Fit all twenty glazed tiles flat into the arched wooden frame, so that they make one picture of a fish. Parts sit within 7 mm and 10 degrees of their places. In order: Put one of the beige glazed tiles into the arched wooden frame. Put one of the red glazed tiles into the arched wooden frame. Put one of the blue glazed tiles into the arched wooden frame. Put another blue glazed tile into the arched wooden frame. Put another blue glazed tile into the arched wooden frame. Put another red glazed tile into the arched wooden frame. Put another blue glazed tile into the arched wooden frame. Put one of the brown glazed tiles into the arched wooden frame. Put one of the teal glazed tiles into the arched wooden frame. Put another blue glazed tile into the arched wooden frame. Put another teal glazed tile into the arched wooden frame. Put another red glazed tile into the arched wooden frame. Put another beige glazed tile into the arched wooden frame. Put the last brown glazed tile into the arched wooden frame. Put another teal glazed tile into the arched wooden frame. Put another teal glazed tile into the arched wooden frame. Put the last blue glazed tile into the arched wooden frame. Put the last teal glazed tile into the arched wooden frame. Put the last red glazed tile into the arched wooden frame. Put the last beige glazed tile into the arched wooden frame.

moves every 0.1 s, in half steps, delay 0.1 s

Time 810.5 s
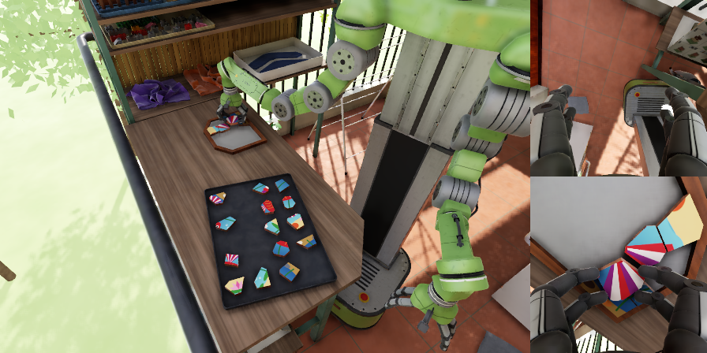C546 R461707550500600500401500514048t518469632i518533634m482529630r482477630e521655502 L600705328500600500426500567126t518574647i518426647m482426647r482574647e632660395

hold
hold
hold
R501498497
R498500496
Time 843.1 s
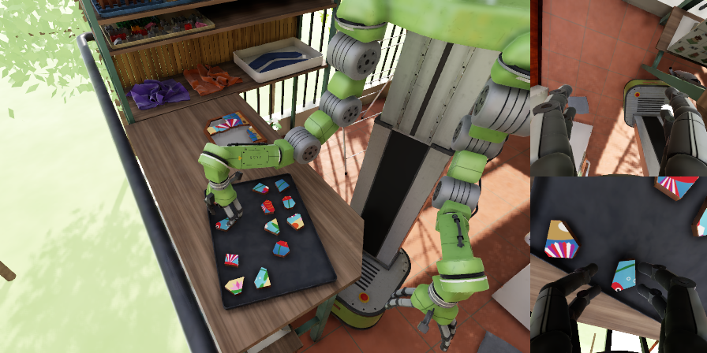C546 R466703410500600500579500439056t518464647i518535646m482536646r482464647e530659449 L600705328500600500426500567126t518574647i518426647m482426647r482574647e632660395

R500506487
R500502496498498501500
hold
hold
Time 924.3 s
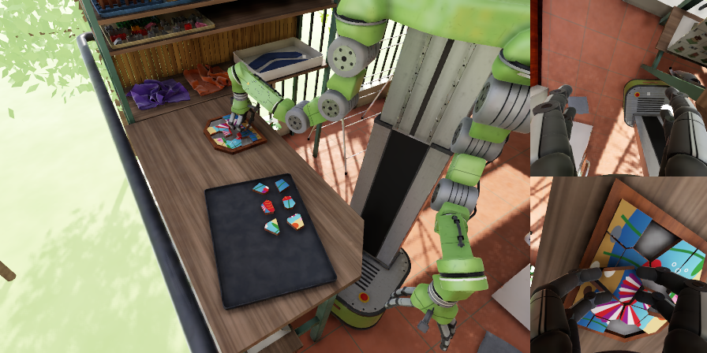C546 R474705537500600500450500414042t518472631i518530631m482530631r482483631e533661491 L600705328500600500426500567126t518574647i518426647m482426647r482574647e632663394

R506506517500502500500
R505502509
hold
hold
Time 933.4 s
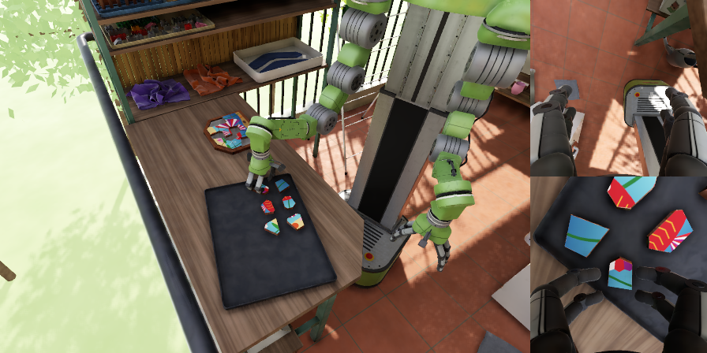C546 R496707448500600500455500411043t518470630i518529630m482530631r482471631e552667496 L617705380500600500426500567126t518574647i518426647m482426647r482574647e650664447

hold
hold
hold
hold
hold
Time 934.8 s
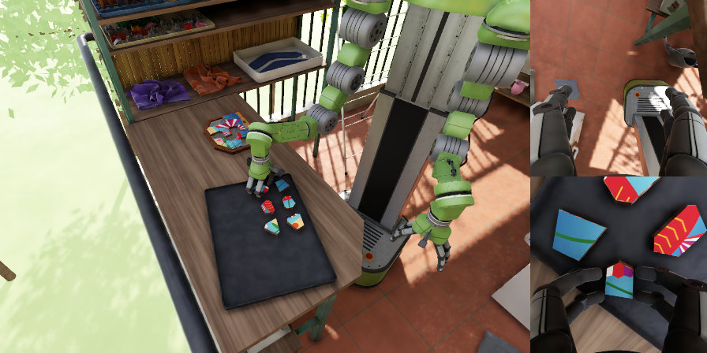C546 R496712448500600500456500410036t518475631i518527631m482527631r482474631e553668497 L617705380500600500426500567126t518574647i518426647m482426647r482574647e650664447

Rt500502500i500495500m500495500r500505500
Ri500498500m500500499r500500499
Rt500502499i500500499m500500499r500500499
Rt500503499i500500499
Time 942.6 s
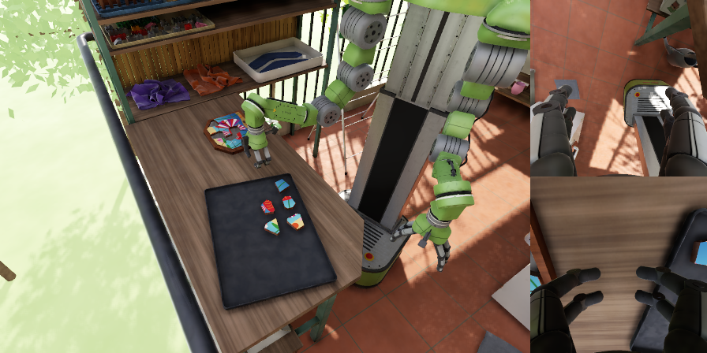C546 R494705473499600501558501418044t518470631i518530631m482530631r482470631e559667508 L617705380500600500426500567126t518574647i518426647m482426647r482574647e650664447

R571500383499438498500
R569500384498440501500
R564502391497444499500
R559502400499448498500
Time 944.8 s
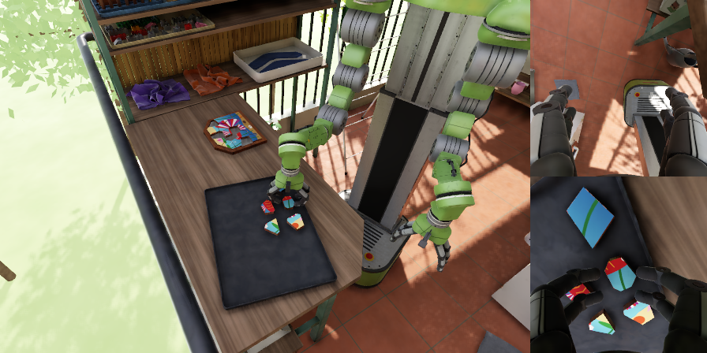C546 R520708430499600500599501484044t518470631i518530631m482530631r482470631e561665492 L617705380500600500426500567126t518574647i518426647m482426647r482574647e650664447

R503508505
R503514505
R502516504
R501516502499502498500
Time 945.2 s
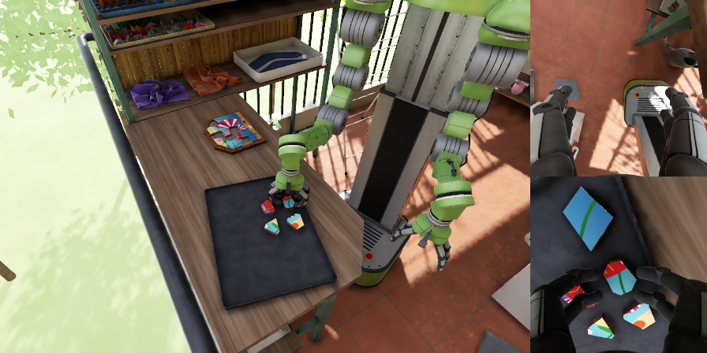C546 R520711431500600500599500484044t518470631i518530631m482530631r482470631e562666493 L617705380500600500426500567126t518574647i518426647m482426647r482574647e650664447

R499510503t501505500i500497500m500497500r500503500
R501504502t501508500i500495500m500495500r500505500
R500500500t500506500i500495500m500495500r500505500
Ri500495500m500495500r500505500
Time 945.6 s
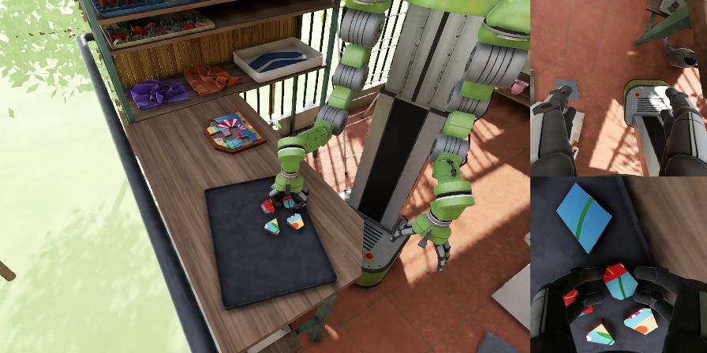C546 R520712431500600500599500483035t519476631i518527631m482527631r482474631e562666493 L617705380500600500426500567126t518574647i518426647m482426647r482574647e650664447

Rt500497500i500495500m500499500r500505500
Ri500495500r500505500
Ri500495500r500505500
Ri500495500m500501500r500505500
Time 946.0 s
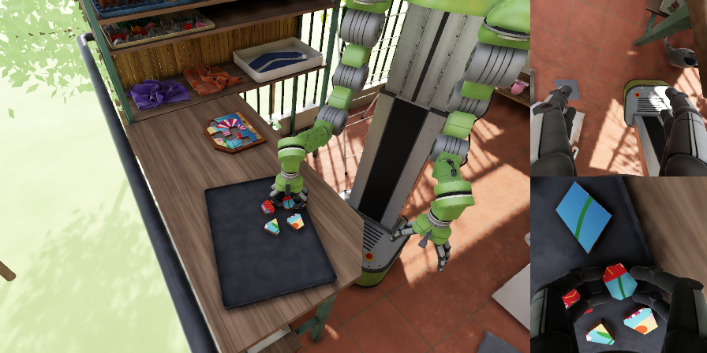C546 R520712431500600500599500483031t519473631i518521631m482526631r482480631e562666493 L617705380500600500426500567126t518574647i518426647m482426647r482574647e650664447

Ri500495500r500505500
Rt500503499i500498499m500498499r500502499
Rt500506497i500493496m500492497r500507496
Rt500509497i500488494m500487495r500511494
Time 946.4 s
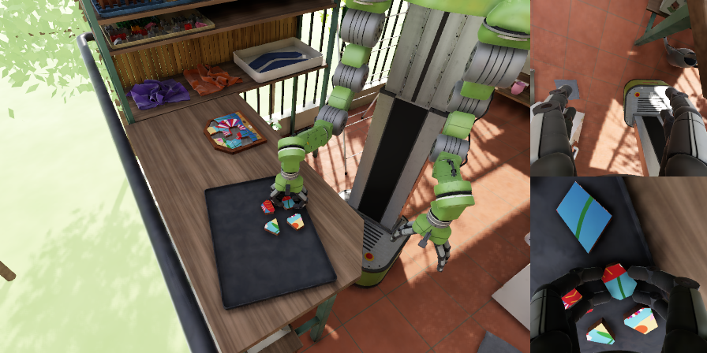C546 R520712431500600500599500483029t519475630i518519631m482526630r482481631e562666493 L617705380500600500426500567126t518574647i518426647m482426647r482574647e650664447

Rt500509497i500487493m500486495r500513493
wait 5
R501498502
R501490502
R500480504
R497470508498502501500
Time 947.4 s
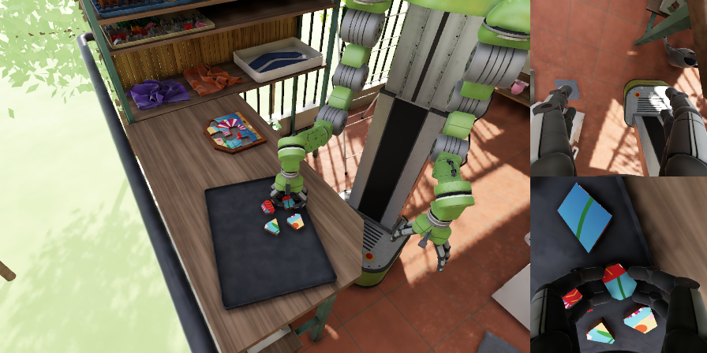C546 R520710431500600500599500483028t519475631i518519631m482526630r482481631e562666493 L617705380500600500426500567126t518574647i518426647m482426647r482574647e650664447

R493468517500504500500
R477472539500514500500
R460478563500524500500
R448486587500532500500
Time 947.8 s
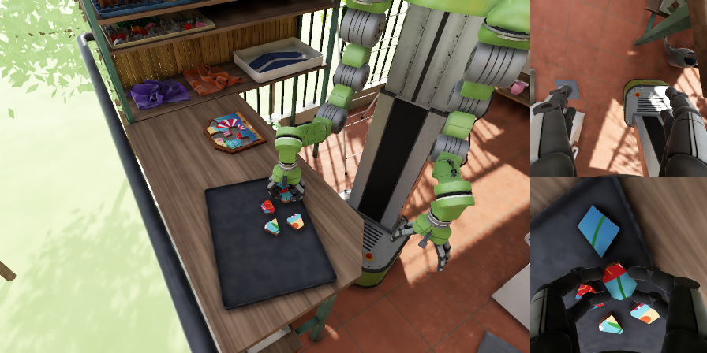C546 R515705438500600499597500474028t519475631i518519631m482526630r482481631e561665496 L618705380500600500426500567126t518574647i518426647m482426647r482574647e650664447

R438492603500538500500
R434498610502540499500
R433500610502542499500
R432500609503542501500
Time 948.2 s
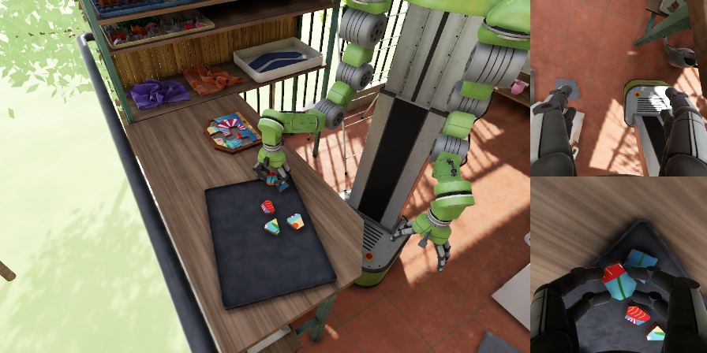C546 R502704459501600499586499449028t519475631i518519631m482526630r482481631e559666504 L617705380500600500426500567126t518574647i518426647m482426647r482574647e650664447

R433500610501540502500
R433498610501540502500
R433498610502542499500
R434500608502542499500
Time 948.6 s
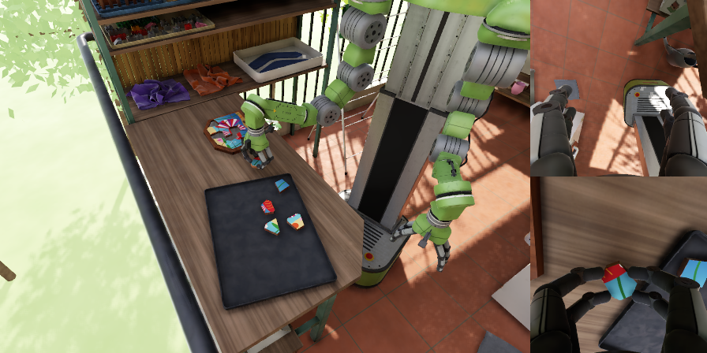C546 R488704481500600499567499426028t519475631i518519631m482526630r482481631e555666510 L617705380500600500426500567126t518574647i518426647m482426647r482574647e650664447

R432500609501540502500
R434500608501540502500
R435498607503540501500
R439500601503538501500
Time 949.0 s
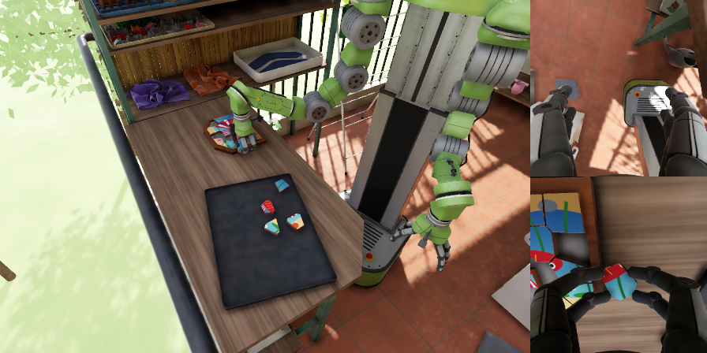C546 R475705500501600499546499411028t519475631i518519631m482526630r482481631e549665514 L617705380500600500426500567126t518574647i518426647m482426647r482574647e650664447

R444502593503534501500
R453504580501530502500
R463506564501524502500
R473508545501518502500
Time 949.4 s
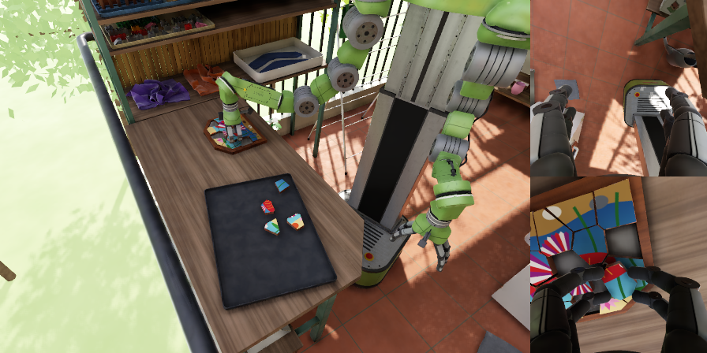C546 R463706519501600499523499403028t519475631i518519631m482526630r482481631e538662520 L617705380500600500426500567126t518574647i518426647m482426647r482574647e650664447

R483506529501512502500
R492504515
R497502508
hold
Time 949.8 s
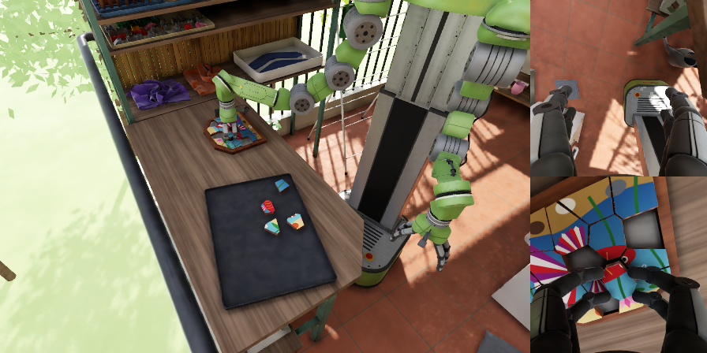C546 R460707524500600499518499402028t519475631i518519631m482526630r482481631e535661522 L617705380500600500426500567126t518574647i518426647m482426647r482574647e650664447

Rt500509495
R504498498
hold
hold
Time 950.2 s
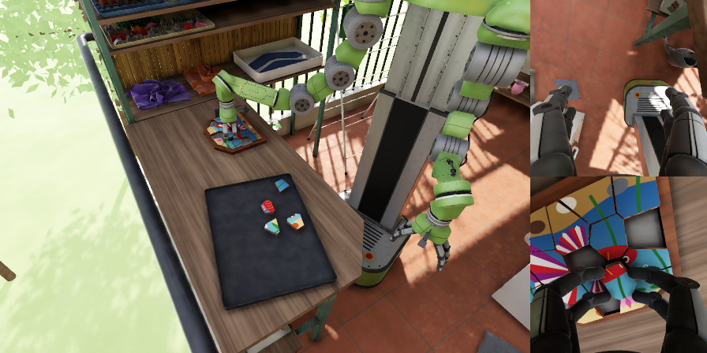C546 R460708524500600500518500402028t519475630i518519631m482526631r482481631e536661522 L617705380500600500426500567126t518574647i518426647m482426647r482574647e650664447

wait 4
R504498498
hold
hold
hold
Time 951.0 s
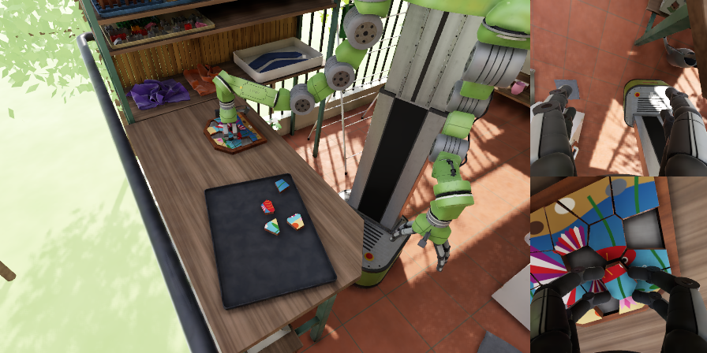C546 R460708523500600500518500402028t519475630i518519631m482526631r482481631e536661522 L617705380500600500426500567126t518574647i518426647m482426647r482574647e650664447

R503498501500502500500
R504498498500506500500
R505500497
R504504498
R503506501
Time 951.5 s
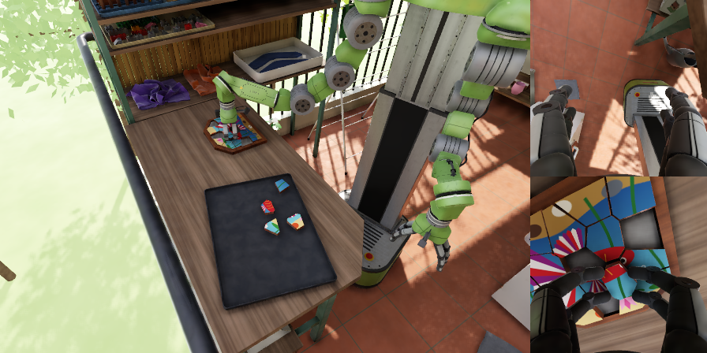C546 R461708523500600500515500401028t519475630i518519631m482526631r482481631e536661522 L617705380500600500426500567126t518574647i518426647m482426647r482574647e650664447

R503508501m501486493
R503508501
R502506499
R502502499
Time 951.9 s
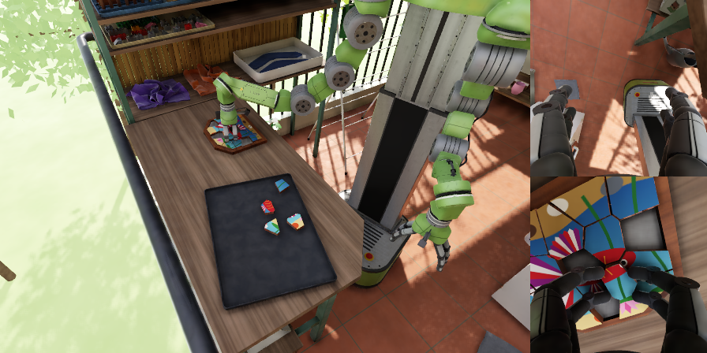C546 R461710523500600500515500401028t519475630i518519631m482526631r482481631e536662522 L617705380500600500426500567126t518574647i518426647m482426647r482574647e650664447

hold
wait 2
Rt500504498i500493497m500493497r500507497
Rt500499500i500499500m500499500r500501500
R503492501i500501500m500501500r500499500
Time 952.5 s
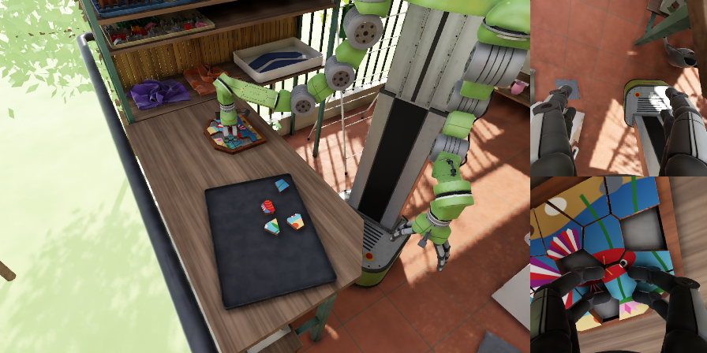C546 R461710523500600500515500401028t519475630i518519631m482526631r482481631e536662522 L617705380500600500426500567126t518574647i518426647m482426647r482574647e650664447

R502484499t500498500i500502500m500502500r500498500
R506480495500502500500t500497500i500503500m500503500r500497500
R515480486t500498500i500506500r500494500
R530482462500506500500t499496500i500509499m500505500r500491499
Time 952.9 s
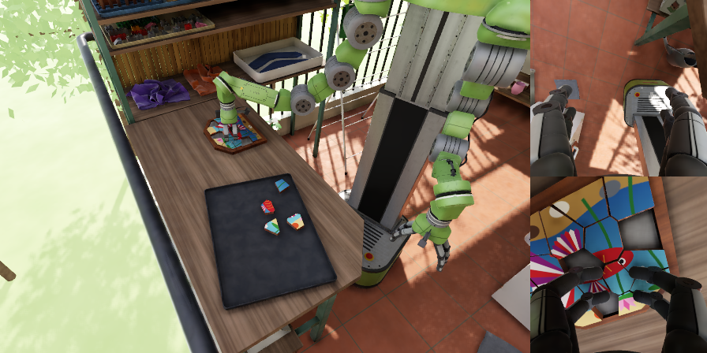C546 R461708522500600500514500401033t519473630i518521631m482528631r482479631e536662521 L617705380500600500426500567126t518574647i518426647m482426647r482574647e650664447

R549486437500510500500t499498500m500503499
R567490415500514500500i500504500m500501500
R579494399500516500500m500499500
R584498392500518500500
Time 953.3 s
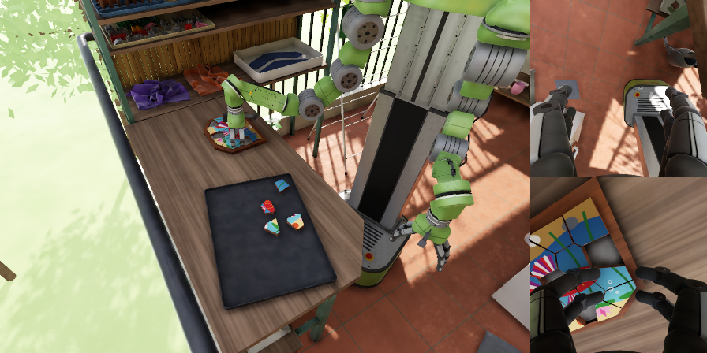C546 R472705509499600500507500400043t518470630i518529631m482531630r482471630e544665518 L617705380500600500426500567126t518574647i518426647m482426647r482574647e650664447

R584500392499518498500m500499500
R584500392499518498500
R583500390499518498500
R583500390499518498500
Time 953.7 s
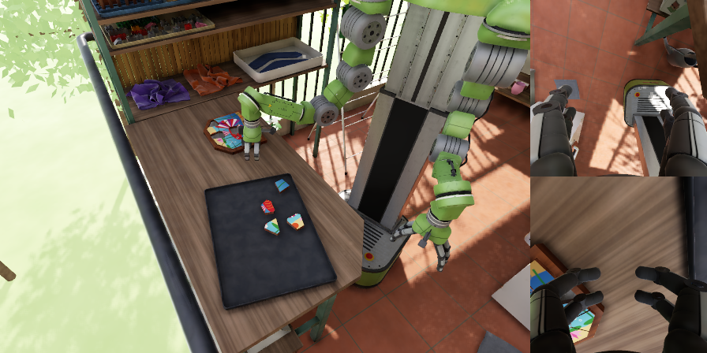C546 R491705484499600501493501400043t518470630i518529631m482530631r482471630e558669511 L617705380500600500426500567126t518574647i518426647m482426647r482574647e650664447

R581500394499516498500
R577502400497516499500
R573504409497516499500
R559506423497512499500
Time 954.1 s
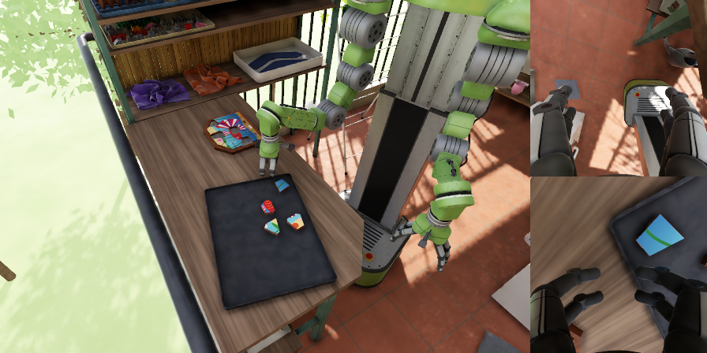C546 R507706464499600501481500402043t518470630i518529631m482530631r482471630e564671508 L617705380500600500426500567126t518574647i518426647m482426647r482574647e650664447

R549506437499510498500
R535508453499508498500
R525508469
R512506485497502499500
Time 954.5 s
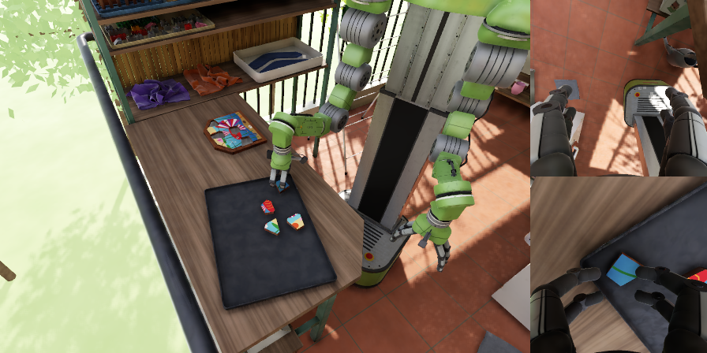C546 R515707453499600501476501403043t518470630i518529631m482530631r482471630e565672505 L617705380500600500426500567126t518574647i518426647m482426647r482574647e650664447

R506504495
hold
hold
hold
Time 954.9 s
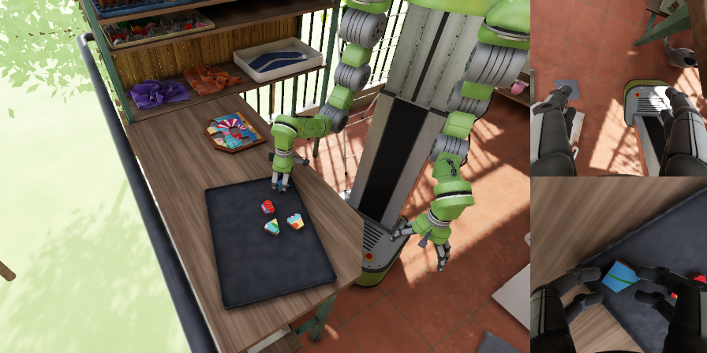C546 R516708452500600500475500403043t518470630i518529631m482530631r482471630e565672505 L617705380500600500426500567126t518574647i518426647m482426647r482574647e650664447

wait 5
R501500502
hold
hold
hold
R501504502
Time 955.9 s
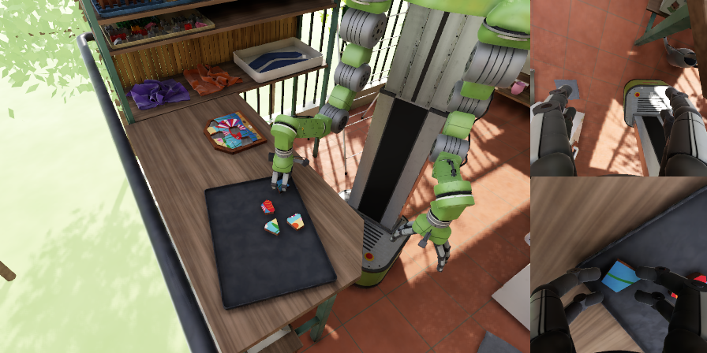C546 R515708452500600500476500403043t518470630i518529631m482530631r482471630e565672505 L617705380500600500426500567126t518574647i518426647m482426647r482574647e650664447

R502508504
R502514504
R501516502
R501514502
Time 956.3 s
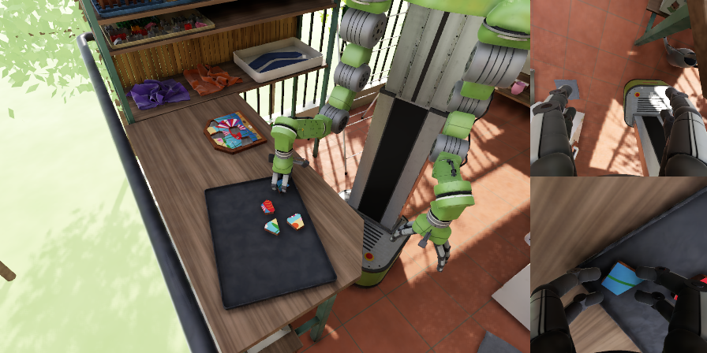C546 R515711453500600500476500403043t518470630i518529631m482530631r482471630e566673505 L617705380500600500426500567126t518574647i518426647m482426647r482574647e650664447

R501510502t500503500i500497500m500497500r500503500
R501506502t500505500i500495500m500495500r500505500
Rt500505500i500495500m500495500
Ri500495500m500495500r500505500
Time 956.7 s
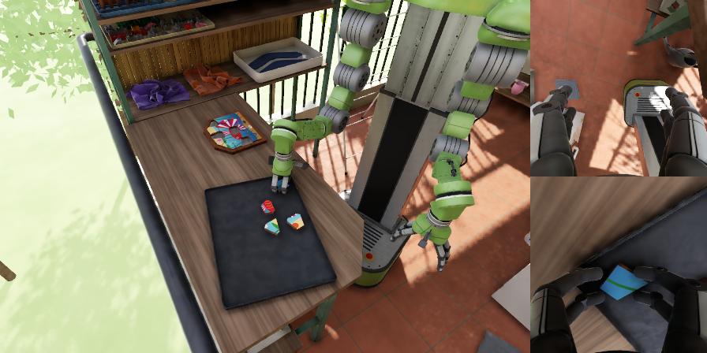C546 R515713453500600500476500403034t518475630i518525631m482526631r482474630e566673506 L617705380500600500426500567126t518574647i518426647m482426647r482574647e650664447

Rt500502500i500495500m500495500r500505500
Rt500502500i500499499m500495500r500499500
Rt500503500i500500499m500500499r500500499
Rt500503500m500501499r500500499
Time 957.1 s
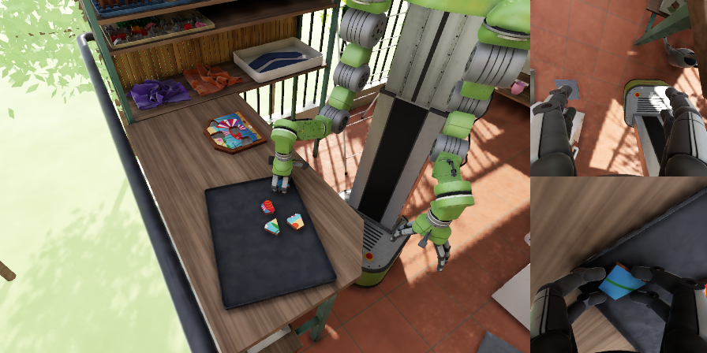C546 R515712453500600500476500403030t518478630i518524631m482522631r482474631e566673506 L617705380500600500426500567126t518574647i518426647m482426647r482574647e650664447

Rt500503500m500502500
Rt500503500
Rt500503500
hold
Rt500497500m500499500
